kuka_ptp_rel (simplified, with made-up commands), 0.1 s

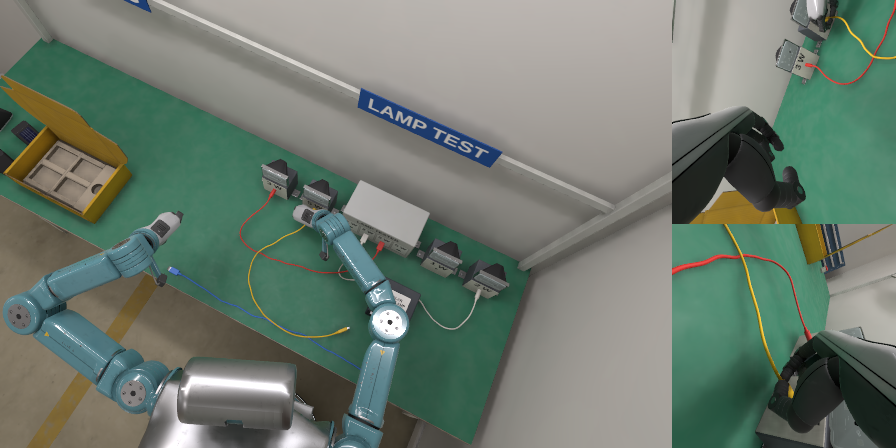R joints 112 6 -94 58 94 -44 -40, 728 49 31, 42 -6 -91, 14 99 0, 0, tips 19 38 105, 20 53 107, 7 45 63. L joints 129 79 -74 130 74 -94 22, 504 375 191, 12 42 -90, -96 27 0, 15, tips 17 -26 106, 17 -68 107, 6 -43 74. Torso joints 89. Base. Camera 251 -105 1289, 36 5 -93, 31 -95 6

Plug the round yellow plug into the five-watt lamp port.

L: GRIP(15.6)
